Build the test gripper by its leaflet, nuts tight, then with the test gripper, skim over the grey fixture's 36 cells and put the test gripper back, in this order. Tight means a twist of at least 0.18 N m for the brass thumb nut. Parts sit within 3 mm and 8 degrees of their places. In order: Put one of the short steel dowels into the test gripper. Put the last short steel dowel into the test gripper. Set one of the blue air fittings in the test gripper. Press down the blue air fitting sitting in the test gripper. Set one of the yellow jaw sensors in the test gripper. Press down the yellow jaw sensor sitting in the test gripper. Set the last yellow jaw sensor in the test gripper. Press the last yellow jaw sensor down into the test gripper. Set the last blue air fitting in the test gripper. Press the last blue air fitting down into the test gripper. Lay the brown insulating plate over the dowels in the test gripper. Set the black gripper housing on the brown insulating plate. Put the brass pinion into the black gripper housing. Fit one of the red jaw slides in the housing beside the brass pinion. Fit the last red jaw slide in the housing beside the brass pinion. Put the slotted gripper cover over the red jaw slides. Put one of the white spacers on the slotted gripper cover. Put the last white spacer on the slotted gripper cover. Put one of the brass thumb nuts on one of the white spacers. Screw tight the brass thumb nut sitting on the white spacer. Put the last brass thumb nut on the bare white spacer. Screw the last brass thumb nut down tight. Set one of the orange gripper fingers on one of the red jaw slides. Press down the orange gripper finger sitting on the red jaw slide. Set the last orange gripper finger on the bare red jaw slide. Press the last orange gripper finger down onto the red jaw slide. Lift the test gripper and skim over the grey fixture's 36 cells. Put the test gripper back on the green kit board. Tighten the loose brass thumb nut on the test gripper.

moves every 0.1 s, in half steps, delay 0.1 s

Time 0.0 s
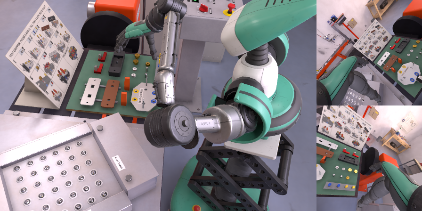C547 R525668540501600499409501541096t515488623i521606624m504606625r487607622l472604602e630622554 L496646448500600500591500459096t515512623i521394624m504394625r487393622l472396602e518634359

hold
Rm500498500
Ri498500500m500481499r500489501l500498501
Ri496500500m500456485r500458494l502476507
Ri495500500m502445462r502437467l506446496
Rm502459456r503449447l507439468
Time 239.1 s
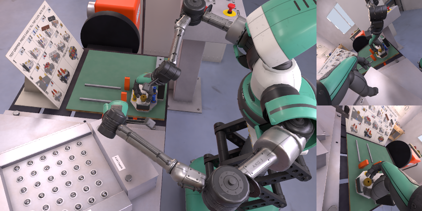C547 R503716462502600500423502564032t515523624i524570625m507571625r490541560l478540555e548649526 L485694410499598520502520402067t515494625i524412626m506412625r490460566l479461559e553660333

R499498501499438501500
R500498500499410501500r500501503e549498567
R501500499500392500500r500500502l500500501
R500500497500386500500e563504570
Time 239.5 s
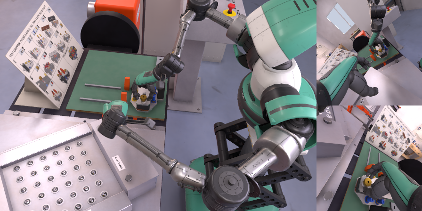C547 R503716462502600500400502508031t515524624i524570625m507570625r490540565l479539559e558649539 L485694410499598520502520402067t515494625i524412626m506412625r490460566l479461559e553660333

R499500499499390501500r500500501e555502553
R497498500497402503500
R499498501497414500500e527500524
R500498500497420500500 Le500496500
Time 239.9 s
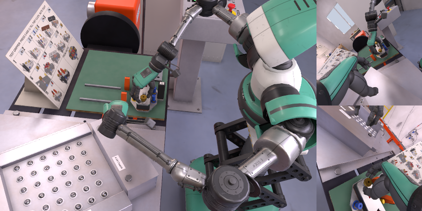C547 R503716462501600501421502439031t515524624i524570625m507570625r490540566l479539559e566649547 L485694410499598520502520402067t515494625i524412626m506412625r490460566l479461559e553660333

R500496500497422500500
R500494500497422500500e492538497
R501500499499414499500e477570489
R501500499500402500500
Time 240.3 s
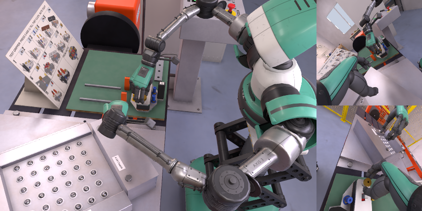C547 R503715462501600501469501405031t515524624i524570625m507570625r490540566l479539559e564657546 L485694410499598520502520402067t515494625i524412626m506412625r490460566l479461559e553659333

R501500499500392500500
R501498496500386500500
R501498496500382500500
R503500497501380499500e434502405
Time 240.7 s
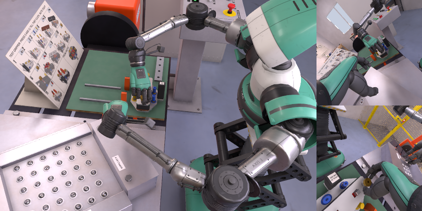C547 R503715462499600500549500413031t515524624i524570625m507570625r490540566l479539559e552663533 L485694410499598520502520402067t515494625i524412626m506412625r490460566l479461559e553659332

R501500499501390499500t500504500i499495500m500495500e445488408
R500498500503414500500
R500498500503442500500t500504500i500495500m500494500
R501498501503470500500t500499500i500495500m500494500
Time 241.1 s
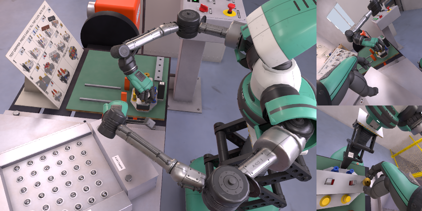C547 R503715461500600499592500460024t515526624i524565625m507565626r490540566l479539559e544662518 L485694410499598520502520402067t515494625i524412626m506412625r490460566l479461559e553659333

R501500501503500500500i500495500m500494500
R500500500503530500500i500495500m500494500e510496521
R500500500501560501500i500500499m500494500
R499498501500590500500t500501500i500498499m500499499e538498572
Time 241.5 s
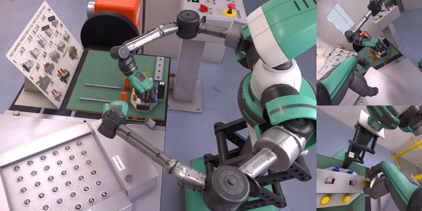C547 R503715461500600500583500444020t515525624i524561626m507558626r490540566l479539559e546662522 L485694410499598520502520402067t515494625i524412626m506412625r490460566l479461559e553659333

R500498503500610500500t501506499i499496499m499498498r500500499
R500498503500618500500t502512498i499494499m499495497r500500497l500500498
R500498503497616500500t502516496i499493498m499491496l501500497e569486584
R500498503497610500500r500500497
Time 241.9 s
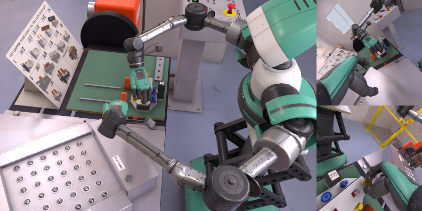C547 R503715462501600501514501401018t514526624i524560625m506559626r490540564l479539557e557661540 L485694410499598520502520402067t515494625i524412626m506412625r490460566l479461559e553659333

R500498503499604501500i499492498m500490496r500500497l501501498
R500498503499596501500t503514497r500500497l501500498
R501498501499590501500r500500497l500500498e528470523
R501500501500586500500
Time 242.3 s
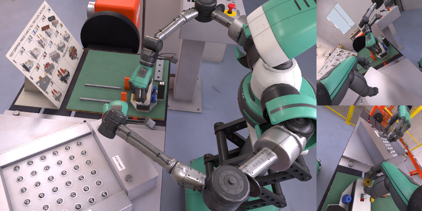C547 R502715462501600500446501416018t514527624i524560626m507559626r490540560l479540555e566655548 L485694410499598520502520402067t515494625i524412626m506412625r490460566l479461559e553659333

R503500500500584500500r500501497l500500498e504500504
R503500500500584500500
R503500500500592500500
R506500500501606501500t504514496i498492497r500501498l500501498
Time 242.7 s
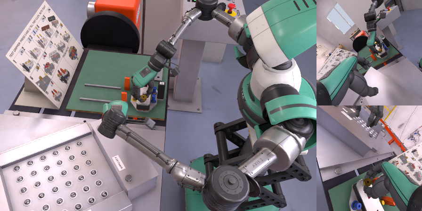C547 R502715462502600499406502465018t514527624i524560626m507559626r490541558l479540553e564656546 L485694410499598520502520402067t515494625i524412626m506412625r490460566l479461559e553659333

R506500500501616501500
R504500501501618501500
R503498500501606501500t501508499i499495499m499495498e437504422
R504498499503584500500t499501500i500499500m500501500r500500501l500499501
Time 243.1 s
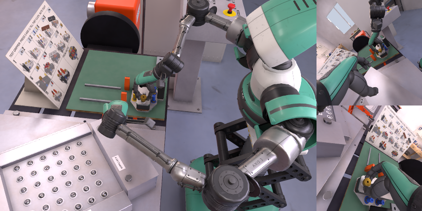C547 R503716463501600498411502545018t515526624i524560626m507559626r490541556l478541551e552657533 L485694410499598520502520402067t515494625i524412626m506412625r490460566l479461559e553659333

R503498497503556500500t499500500i500501500m500502500
R501500499503528500500t500499500i500501500m500502500
R501500499503498500500t501498500i500502500m500501500
R500498500500468500500t500497500i500503500m500502500
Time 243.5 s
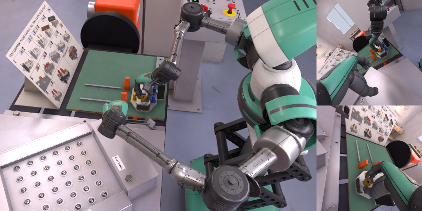C547 R503716463501600500423501564022t514525625i524562626m507562626r491541557l478540552e549658527 L485694410499598520502520402067t515494625i524412626m506412625r490460566l479461559e553659333

R500498500500438500500t500495500i500509499m500510499r500499502l501500502e532488550
R501500499499408499500t500497500m500509499r500498503l501500503
R501500499499388499500t501500500i500505500m500505499r500499506l501499503
R499498499499382501500t501502500l500499505e569498572
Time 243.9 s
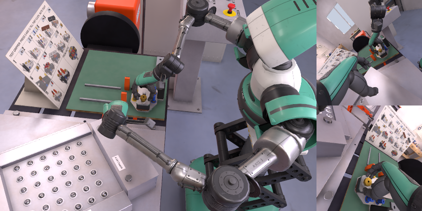C547 R503716462503600500400503507034t514521624i524571625m507571625r491539561l479539555e558657540 L485694410499598520502520402067t515494625i524412626m506412625r490460566l479461559e553659333

R499498499499388501500
R499498499499400501500r500500502e541490536
R500498500496408501500r500500502
R500496500497414500500l500501501
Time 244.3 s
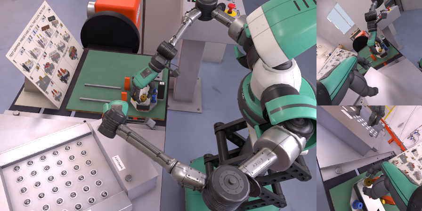C547 R503716462502600501423502436032t515523624i524570626m507570625r491540565l479539559e567656548 L485694410499598520502520402067t515494625i524412626m506412625r490460566l479461559e553659333

R500496500497416500500
R500498500497414500500
R499498499499406501500e469544474
R500498497500394500500
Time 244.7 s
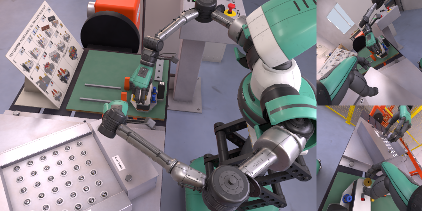C547 R503715462500600501477501403032t515523624i524570626m507570625r491540565l478539559e563661546 L485694410499598520502520402067t515494625i524412626m506412625r490460566l479461559e553659332

R503500497499386499500
R501498496499384499500
R503500497501382499500e434502411
R501500499503384500500t500502500i500497500m500499500e440486405
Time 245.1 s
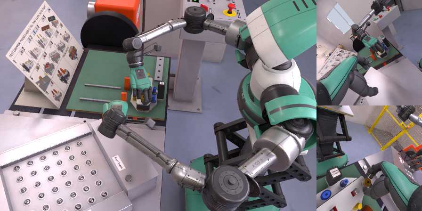C547 R503715462500600500558500419032t515523624i524570626m507570625r491540565l478539559e551665530 L485694410499598520502520402067t515494625i524412626m506412625r490460566l479461559e553659332

R500500500503402500500t500505500i500494500m500495500
R501500501501426499500t500505500i500494500
R501500501503456500500t500502500i499493500m500495500
Rt500499500i499493500m500495500
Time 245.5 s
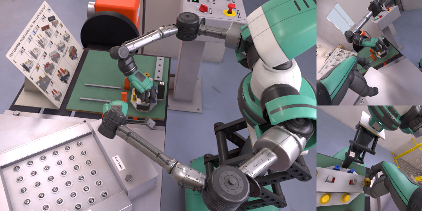C547 R503715461500600499593500462023t515526625i524564626m507565625r491540565l478539559e544664517 L485694410499598520502520402067t515494625i524412626m506412625r490460566l479461559e553659333

Ri500493500m500495500
Ri500498499m500495500
Rm500495500
R499500501500500500500m500495500
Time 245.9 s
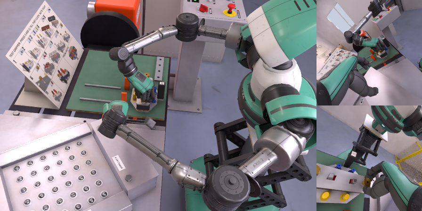C547 R503715461500600500593500463021t515525625i524561626m507559625r491540565l478539559e544664517 L485694410499598520502520402067t515494625i524412626m506412625r490460566l479461559e553659333

Rt500503500m500499500
R500498500500502500500t500508498i499495499m499498498
R499500501500520500500t501513497i499493498m499495497r499501498l501500498e506494514
R500500500500544500500t501516496i499491498m499493497r500500497
R501498501500574500500t502514496i499491497l501500497
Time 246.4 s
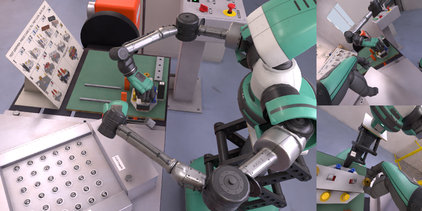C547 R503715461500600500589500454017t514528624i524561626m506559625r490540564l479539559e545663520 L485694410499598520502520402067t515494625i524412626m506412625r490460566l479461559e553659333

R501498501500600500500r500500497e546502584
R501498501500614500500i498492497r500500497l500500498
R500498503497618500500l500500498e565492588
R500498503497616500500r500500497l500500498
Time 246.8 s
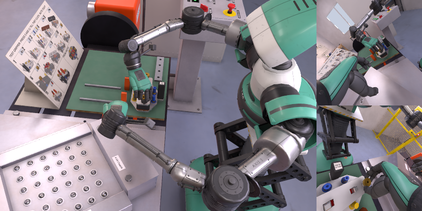C547 R503715461500600502535501406016t513527624i524560625m506558625r490540561l479540556e556663538 L485694410499598520502520402067t515494625i524412626m506412625r490460566l479461559e553659333

R501498504499612501500
R503498503499602501500t504514496r500501497l500501498e549474544
R503500503499592501500
R501500501499586501500
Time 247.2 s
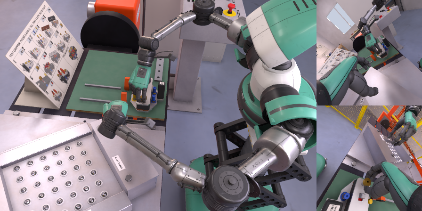C547 R502715462501600501458501409016t513528624i524561625m506558625r491540558l479540553e566658548 L485694410499598520502520402067t515494625i524412626m506412625r490460566l479461559e553659333

R503500500500586500500t504513497i498491497r499501499l500501498
R503500500500588500500
R503500500500594500500
R504500499500606500500t504514497r500502499
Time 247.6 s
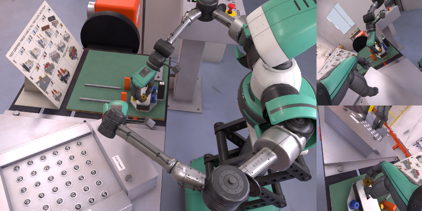C547 R502716462502600500412501453016t514528624i524561625m506558625r490541557l478541551e565657547 L485694410499598520502520402067t515494625i524412626m506412625r490460566l479461559e553659333

R504498499500614500500
R504498499503618500500e431498430
R504500499503612500500t503509498i499494498m500496498
R503498497504590501500t500502500i500498500m500499500r500499500
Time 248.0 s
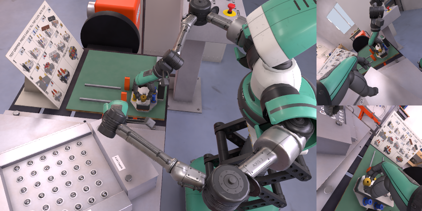C547 R503716463502600498406502533016t514528624i523561625m506558625r490543556l478541551e553658534 L485694410499598520502520402067t515494625i524412626m506412625r490460566l479461559e553659333

R501498499503562500500t500499500i500501500m500501500e465502448
R501498499503532500500t500499500i500501500m500501500
R501500499503502500500t501498500i500502500m500502500
R501500499501472499500t501498500i500503500m500502500
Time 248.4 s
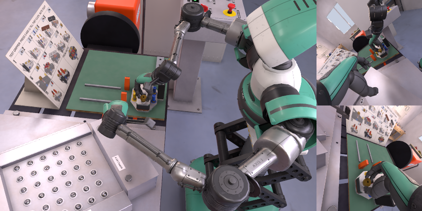C547 R503716463501600499425501566020t513526625i524562626m506561626r490542556l478541551e549658528 L485694410499598520502520402067t515494625i524412626m506412625r490460566l479461559e553659333

R500500500500444500500t501494500i500507500m500509500r500499502l500499501
R500498500499414499500t501497500m500510499r500499504l500498505
R501498499499392499500t501500500m500507500l500499504e562494574
R500498497500382500500r500499506
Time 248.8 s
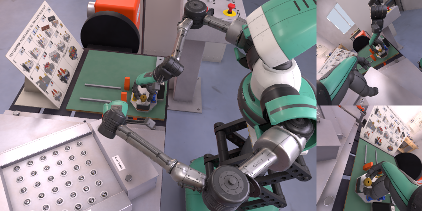C547 R503716462502600500403502523032t514522625i524569626m506570625r490541559l478540554e557658540 L485694410499598520502520402067t515494625i524412626m506412625r490460566l479461559e553659333

R499500499499386501500m501500500l501500502e561496558
R500500500497398503500r500500504e545490537
R500498500497408503500m500499500r500500502l500500502
R500496500497412500500r500500502l500500502
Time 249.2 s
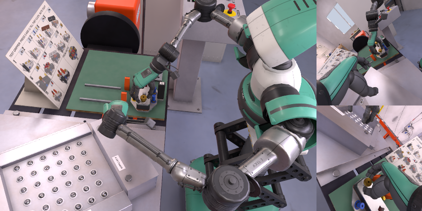C547 R503716462501600501416502446031t515524625i524570626m507570625r490540564l479540556e567656548 L485694410499598520502520402067t515494625i524412626m506412625r490460566l479461559e553659333

R500498500499414499500
R500498500499416499500l500500502
R501500499499408499500e472544477
R501500499499396499500
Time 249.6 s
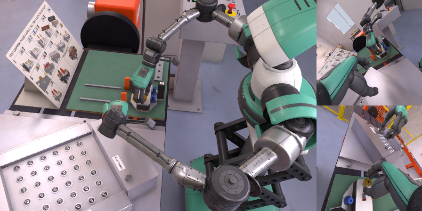C547 R503715462501600501465501406031t515524625i524570626m506570626r490540566l478540559e564661546 L485694410499598520502520402067t515494625i524412626m506412625r490460566l479461559e553659333

R503500497499388499500l501499501
R501496496500384500500
R503498497500382500500e434506413
R501500499501382499500t500501500i500498500m500499500e437490405
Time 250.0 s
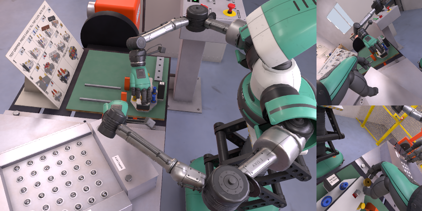C547 R503715462500600500545500411031t515524625i524570626m506570626r490540566l479539560e551666532 L485694410499598520502520402067t515494625i524412626m506412625r490460566l479461559e553659333

R500500500501396499500t500506500i500493500m500495500
R500500500501420499500m500495500
R501498501503452500500t500506500i500493500m500495500e480490457
R503498500503480500500t500500499i500493500m500494500
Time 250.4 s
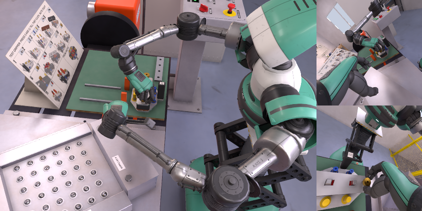C547 R503715461500600498591499459022t515527625i524564626m506565626r490540566l479539560e544664518 L485694410499598520502520402067t515494625i524412626m506412625r490460566l479461559e553659333

R503500500503510500500i500498499
R501500501503538500500m500494500
R499500501500568500500t500501500m500494500
R500498500500596500500m500494500e542502579
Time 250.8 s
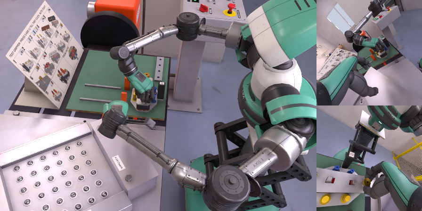C547 R503715461500600500584500446020t514526624i524562625m506559626r490540566l479539560e546665523 L485694410499598520502520402067t515494625i524412626m506412625r490460566l479461559e553659333

R500498503500614500500t501504500i499497500m500499499l500500499
R501498504499618501500t502511498i499495499m500497497r500500498l500500498e566492592
R501498504497616500500t503516496i499493498m500494496r500500497l501500497
R501500504497612500500m500492496
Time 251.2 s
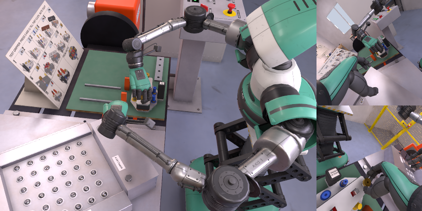C547 R503715462500600501518501402018t513527624i524561625m506559626r490540565l479539559e559663541 L485694410499598520502520402067t515494625i524412626m506412625r490460566l479461559e553659332

R501500501497604500500t504515496i499492498m500490496r500500497l501500497e551474548
R501498501499596501500r500500497
R504500501500590500500m499490496l500500497
R503500500500588500500i498491497r500500497
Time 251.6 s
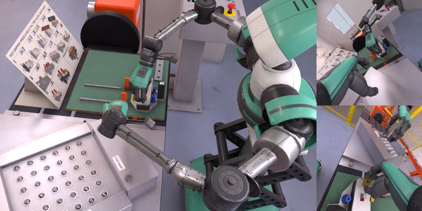C547 R502716462501600500446501416017t513528624i524561626m507559626r491540561l480539555e567658548 L485694410499598520502520402067t515494625i524412626m506412625r490460566l479461559e553659333

R503500500500590500500
R504500499501594501500t504514496r500501497l500501498
R504500499501604501500
R504500499500612500500
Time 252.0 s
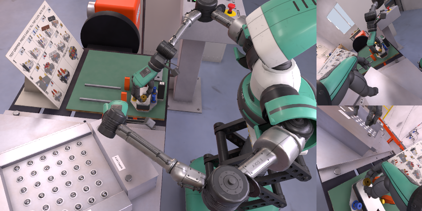C547 R502716463502600500405502469016t514528624i524560626m506559626r491540558l479540553e563658545 L485694410499598520502520402067t515494625i524412626m506412625r490460566l479461559e553659333

R504498499500618500500t504515496r499501499l500501499
R504498499503614500500t503510498i499494498m500494497e431502419
R503498497504592501500t501503499i500498499m500498499r500501500
R503498497504564501500t500499500i500501500m500501500r501499501l500499501
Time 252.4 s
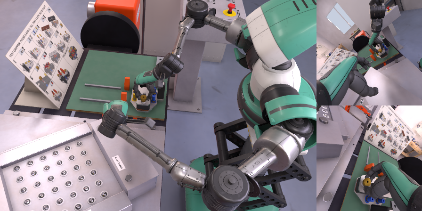C547 R503716463501600498413502548017t514527624i524561626m506558626r490541557l479541552e551659531 L485694410499598520502520402067t515494625i524412626m506412625r490460566l479461559e553659333

R501498499503534500500t500499500i500502500m500501500
Rt500498500i500502500m500501500
Rt500498500i500502500m500502500
Rt501494500i500507500m500508499r500500501l501500501
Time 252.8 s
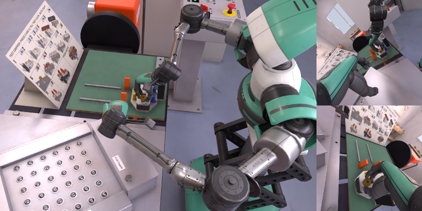C547 R503716463501600500425501566022t513525624i524563626m506561626r491540558l478540553e548660527 L485694410499598520502520402067t515494625i524412626m506412625r490460566l479461559e553659333

Rt501496500m500511499r499499502l501500503
Rt501498500m500507499r499501505l500499503
Rt501502500r499500504l500499503
Rl500499503
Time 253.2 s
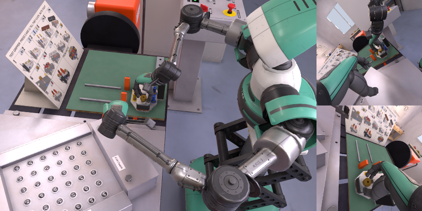C547 R503716463501600500425501566034t514521624i524569626m506571625r490540561l479539555e548660527 L485694410499598520502520402067t515494625i524412626m506412625r490460566l479461559e553659332

R501500499500486500500r500500502
R501500499500462500500r500500502
R500500500499432499500r500500502l500500501e537488554
R500498500499404499500r500500502l500500501
